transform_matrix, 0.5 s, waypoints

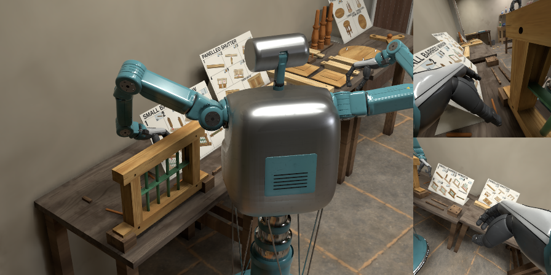R 359 -403 353, -14 33 -93, 77 63 10, 23, tips 15 28 125, 24 66 125, 6 66 125. L 263 378 162, -25 -47 -84, -78 62 -11, 69, tips 15 11 123, 16 -103 125, 6 -44 75. Base. Camera -1639 504 1387, 84 -12 -52, -14 -99 0
right matrix: -0.619 0.773 -0.141 0.359 0.707 0.626 0.328 -0.403 0.341 0.103 -0.934 0.353; gripper: 0.023; thumb: 0.015 0.028 0.125; index: 0.024 0.066 0.125; middle: 0.006 0.066 0.125
left matrix: -0.576 -0.777 -0.254 0.263 -0.626 0.619 -0.474 0.378 0.526 -0.114 -0.843 0.162; gripper: 0.069; thumb: 0.015 0.011 0.123; index: 0.016 -0.103 0.125; middle: 0.006 -0.044 0.075
base: 0.000 0.000 0.000

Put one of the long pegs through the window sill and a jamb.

right matrix: -0.619 0.773 -0.140 0.359 0.707 0.626 0.328 -0.403 0.341 0.104 -0.934 0.353; thumb: 0.015 0.027 0.125
left matrix: -0.716 -0.671 -0.194 0.276 -0.648 0.742 -0.174 0.336 0.261 0.001 -0.965 0.042; thumb: 0.015 0.012 0.123; index: 0.016 -0.104 0.125
